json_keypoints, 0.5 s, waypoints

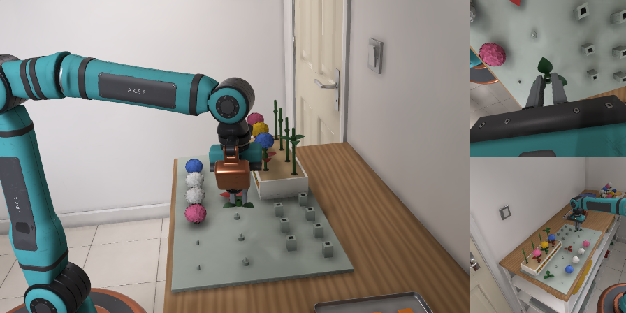R 580 -135 109, 0 -1 -100, 99 -12 0, 15. Camera 572 -1054 595, 1 92 -39, 100 -3 -7
{"arm": {"points": [580.8, -133.7, 229.1, 563.0, -132.7, 109.1, 597.9, -136.9, 109.0]}}

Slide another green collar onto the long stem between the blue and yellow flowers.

{"arm": {"points": [662.6, 20.8, 310.7, 649.9, 29.5, 190.7, 674.6, 12.1, 190.7]}}
